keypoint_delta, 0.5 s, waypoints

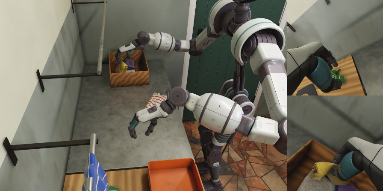R -174 964 1716, -25 97 -2, -96 -25 -9, 7, tips 20 49 152, 30 76 154, 6 77 154. L -18 825 808, -24 97 -7, 93 25 26, 42, tips 21 -27 153, 30 -89 155, 6 -90 154. Base. Camera 1913, 0 60 80, 100 1 0

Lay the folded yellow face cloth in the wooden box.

R534536504515500500527507501t503521491i500486495m500492497 L500500500504501501496499499t500500500i500500500m500501500 B500500500
